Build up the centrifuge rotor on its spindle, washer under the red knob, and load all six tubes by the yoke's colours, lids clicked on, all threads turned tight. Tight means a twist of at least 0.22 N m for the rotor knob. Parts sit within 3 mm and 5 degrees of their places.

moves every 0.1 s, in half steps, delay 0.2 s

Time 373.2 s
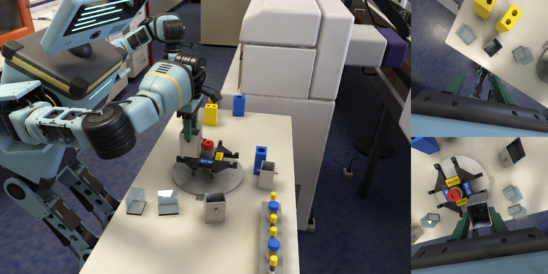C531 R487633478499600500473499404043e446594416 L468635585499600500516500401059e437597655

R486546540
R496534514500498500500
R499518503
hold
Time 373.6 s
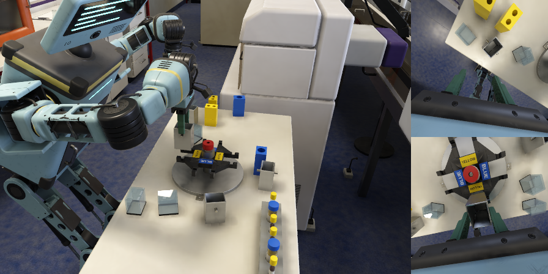C531 R482639494500600500478500403043e451596425 L468635585499600500516500401059e437597655

hold
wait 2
R499500498
hold
R498508497500498500500
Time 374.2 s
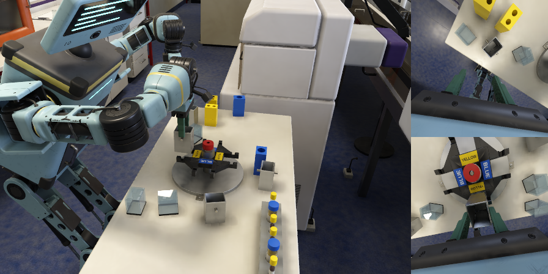C531 R482642494500600500478500402043e451597425 L468635585500600500516500401059e437597655

R499514494501496497500
R500516496
R499514498
R500522500
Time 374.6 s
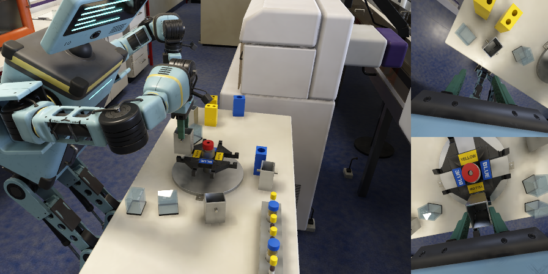C531 R482644493500600500480500402043e451598424 L468635585500600500516500401059e437597655

R500532500
R498542501
R498546501
R500546500e501520497
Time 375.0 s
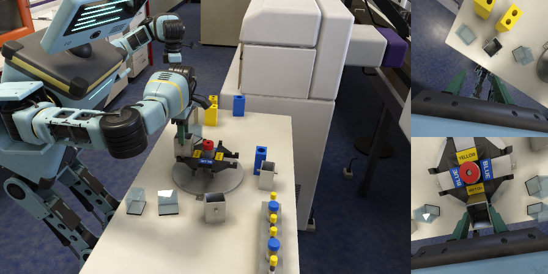C531 R482649493501600500480500402043e451601423 L468635585500600500516500401059e437597655

R500542500e500518496
R500528500e501510502
R500516500
R498506501
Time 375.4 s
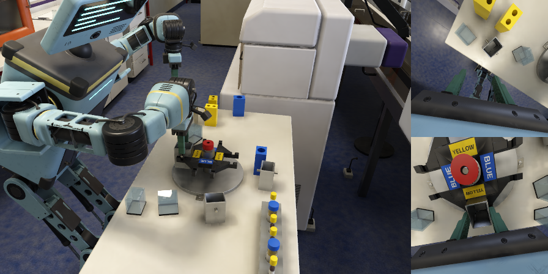C531 R482658493501600500480500402043e451606423 L468635585499600500516500401059e437597655

hold
hold
R500502500501500502512
hold
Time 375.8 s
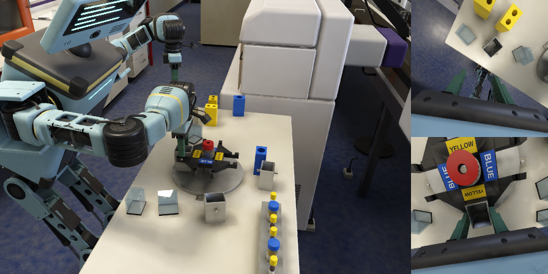C531 R482660493501600499480500402043e451606423 L468635585500600500516500401059e437597655

hold
R500500500
hold
hold
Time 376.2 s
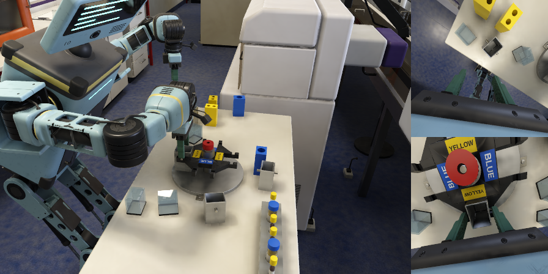C531 R482661493501600500480500402055e451607423 L468635585499600500516500401059e437597655

R500480500
R501460497
R508446482500496500500
R516448460500494500500
R529468435500490500500
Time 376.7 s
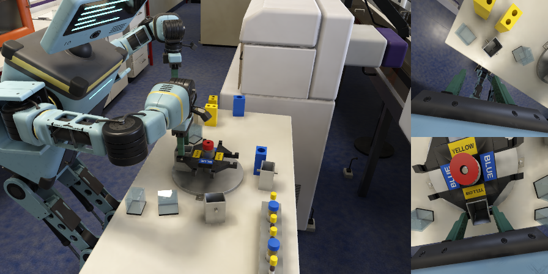C531 R482657493501600500480500402055e451605423 L468635585500600500516500401059e437597655

R539494412500488500500
R542508401500486500500
R543508399498486501500e471506454
R544508400498486501500e472502461
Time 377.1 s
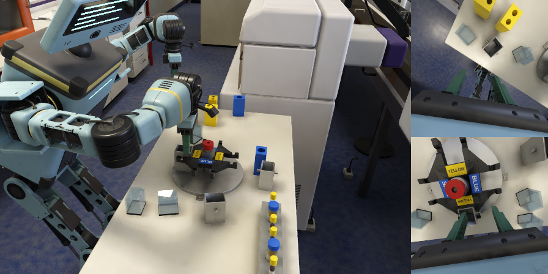C531 R487650480501600500487501401055e447603415 L468635585500600500516500401059e437597655

R542506401500486500500e476502467
R541508400500484500500
R542508401500484500500
R539508408498486501500
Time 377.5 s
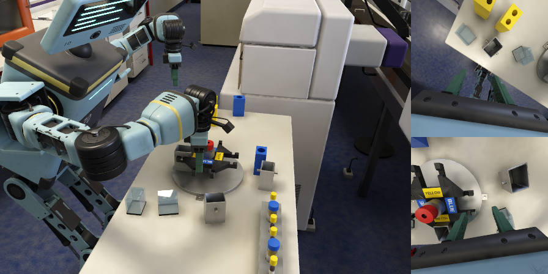C531 R496651459500600501497501400055e441604406 L468635585500600500516500401059e437597655

R534508420498488501500
R523512445
R514514469499496498500
R506512487
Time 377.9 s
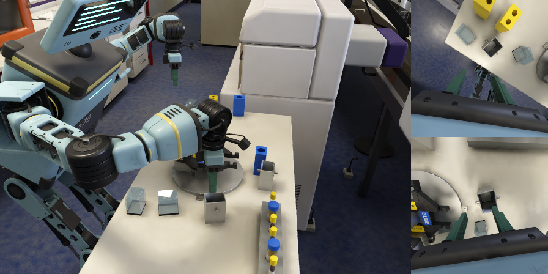C531 R504653439499600501508501400055e438606402 L468635585500600500516500401059e437597655

R501504497
hold
hold
hold
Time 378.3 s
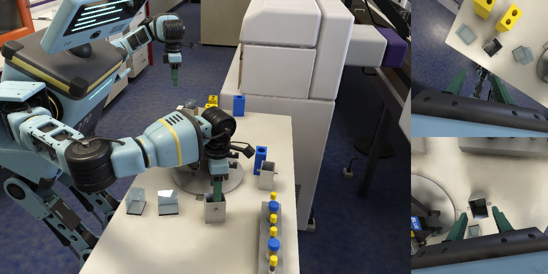C531 R506655435500600500510500400055e437607401 L468635585500600500516500401059e437597655

R501518502
R499534503
R499540503501500502500e500512500
R501534502
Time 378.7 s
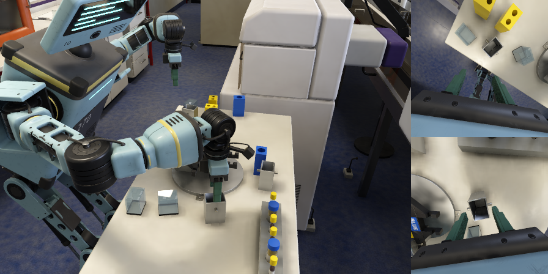C531 R506658435500600500509500400055e437608401 L468635585500600500516500401059e437597655

R500520500
hold
hold
R500500500500500500478
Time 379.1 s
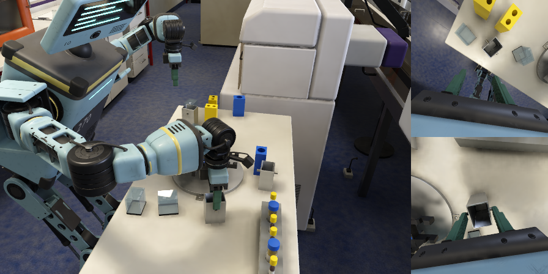C531 R506664435499600500509501400055e437610401 L468635585500600500516500401059e437597655

hold
hold
hold
hold
hold
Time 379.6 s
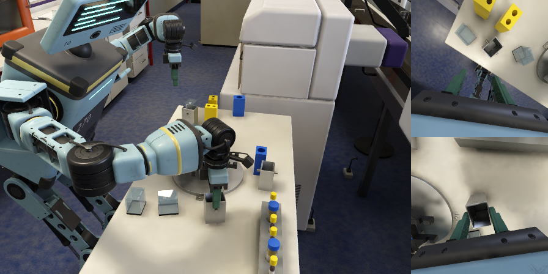C531 R506664435499600500509501400043e437610401 L468635585500600500516500401059e437597655

R500482500
R501462502
R504436511500502500500
R507422524500504500500
R515420547499508498500
R522434566500512500500e533462548
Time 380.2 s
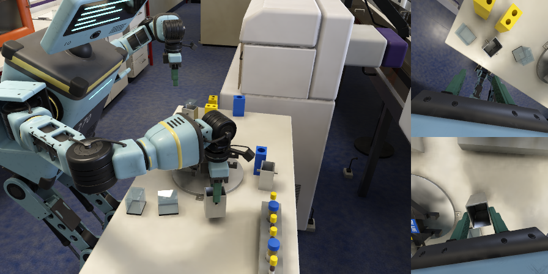C531 R506656436499600501509501400043e438607402 L468635585499600500516500401059e437597655

R529454582500516500500e542468564
R532470590500516500500e545478573
R532482595500516500500e540486576
R531486598500518500500e536488581
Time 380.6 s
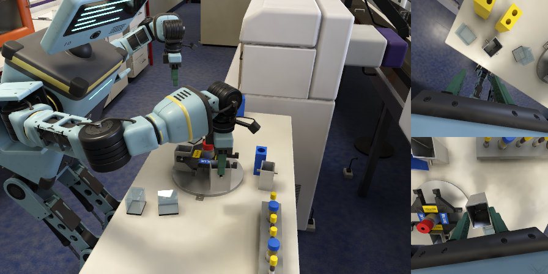C531 R510643446499600501502501400043e445600412 L468635585499600500516500401059e437597655

R531490598499518498500
R530492596499516498500
R530496587500514500500
R524504574500514500500
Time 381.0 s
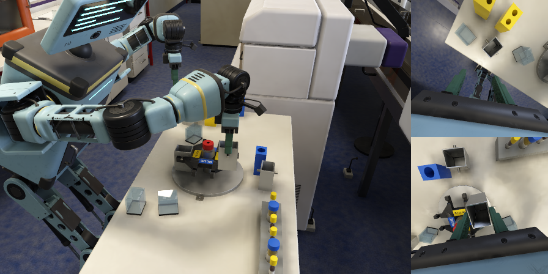C531 R517639469499600500488500401043e453597430 L468635585499600500516500401059e437597655

R514516545
R506520518
R501516502
hold
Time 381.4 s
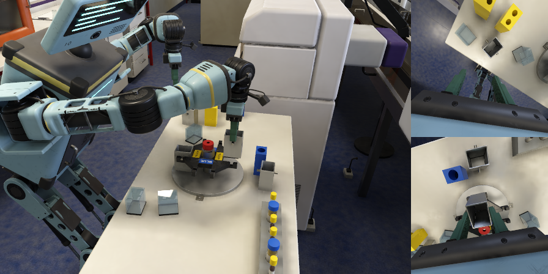C531 R522640485499600500479500402043e457598447 L468635585500600500516500401059e437597655

hold
hold
hold
hold
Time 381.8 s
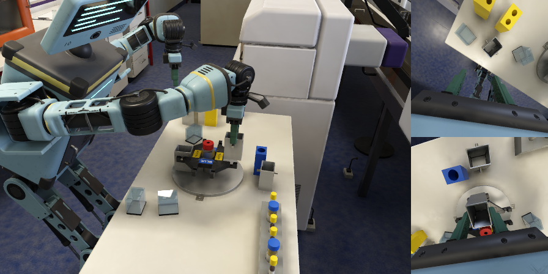C531 R523642485499600500479500402043e458599447 L468635585500600500516500401059e437597655

hold
R498504501502500499500
R497510502503498498500
R496514500
R497516499
R500526500e500506496
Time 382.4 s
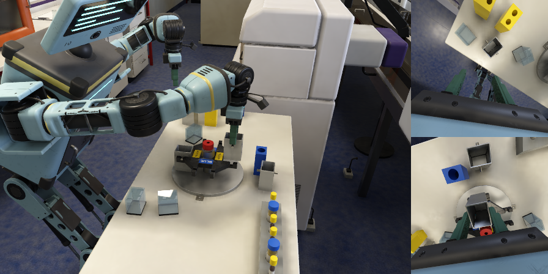C531 R522643485500600501479501402043e457600445 L468635585499600500516500401059e437597655

R500536500
R500542500
R498546501
R498544501
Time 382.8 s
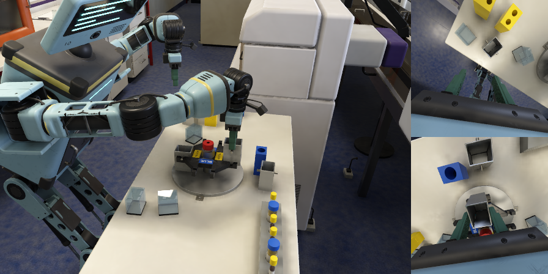C531 R522649485500600502480502402043e457602444 L468635585500600500516500401059e437597655

R500538500
R500526500
R501514502
R498508501
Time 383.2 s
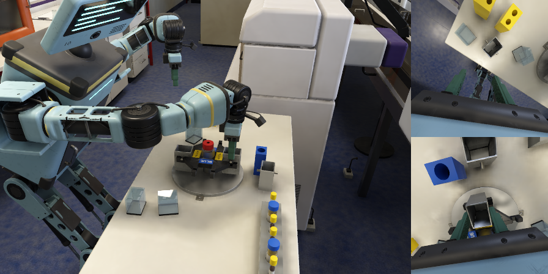C531 R522657485500600502480501402043e458607443 L468635585499600500516500401059e437597655

hold
hold
R498500501500500500512
hold
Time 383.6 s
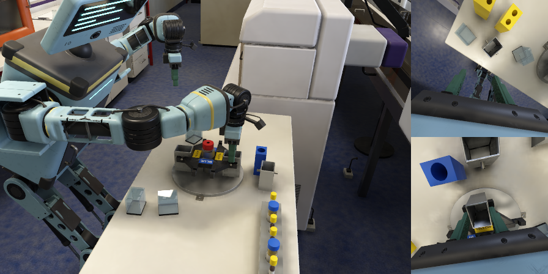C531 R522660485500600501480501402043e458608443 L468635585500600500516500401059e437597655

R499500498
hold
hold
hold
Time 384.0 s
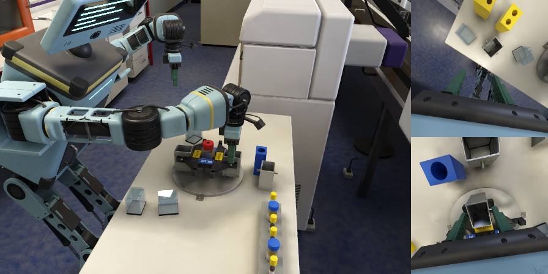C531 R522660485500600501480501402055e458608442 L468635585500600500516500401059e437597655

hold
hold
R500480500 L510510497500512500496
R497456499 L521518492500524500500
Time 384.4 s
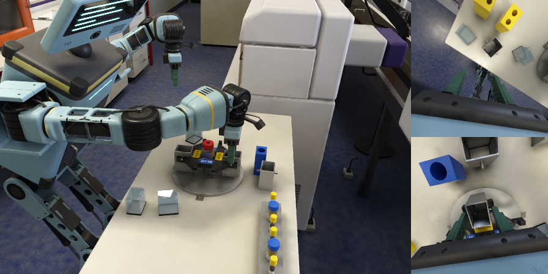C531 R522660485500600501480501402055e458608442 L468635585500600500516500401059e437597655

R484432488 L529524490500530500500
R467424475e485454453 L531528489500532500500
R441436458 L530528487502534499500
R419458445 L530528487502534499500
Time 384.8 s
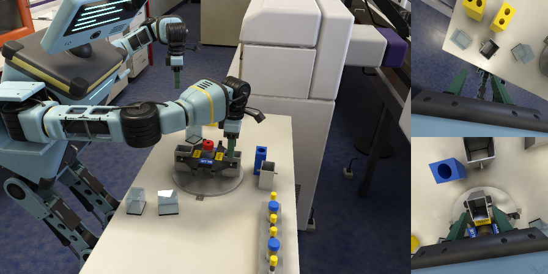C531 R521654485500600501480501402055e457604441 L471638584499600500505500400055e440598653

R410476437501502502500 L530530487500532500500
R407486436 L531534489499532498500
R408490438 L529542490499530498500e516500488
R405490437 L524548493500526500500e514504492
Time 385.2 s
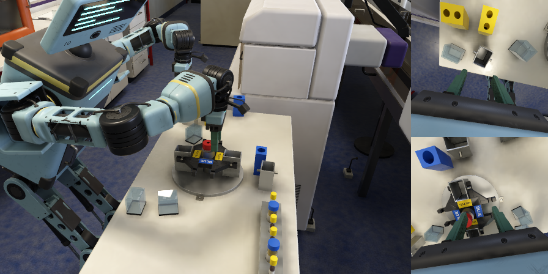C531 R505642474501600502479502402055e450599421 L478645581499600500477500403055e444598651

R405490437 L513540495500516500500
R407490436499500503500e432498426 L503530498
R407488436e425496430 L502514499
R405490437e421500435
